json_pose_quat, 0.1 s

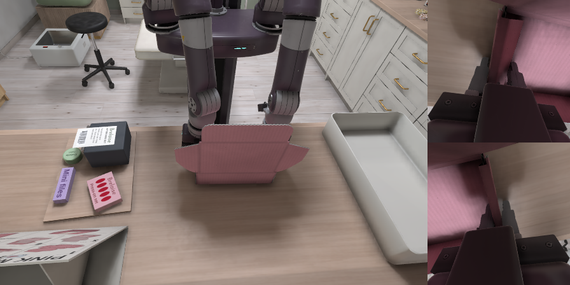R 473 -95 850, 0 -10 -99, -4 -99 10, 16. L 479 122 849, 1 -1 -100, -3 -100 1, 35. Base. Camera 927 -103 1446, -65 9 -76, 8 100 5
{"right": {"position": [0.473, -0.095, 0.850], "rotation": [0.051, 0.999, -0.018, 0.003], "gripper": 0.016}, "left": {"position": [0.479, 0.122, 0.849], "rotation": [0.005, 1.000, -0.015, 0.003], "gripper": 0.035}, "base": [0.000, 0.000, 0.000]}

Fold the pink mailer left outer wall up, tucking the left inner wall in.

{"right": {"position": [0.472, -0.095, 0.847], "rotation": [0.058, 0.998, -0.018, 0.001], "gripper": 0.010}, "left": {"position": [0.480, 0.127, 0.847], "rotation": [0.000, 1.000, -0.015, 0.000], "gripper": 0.026}}
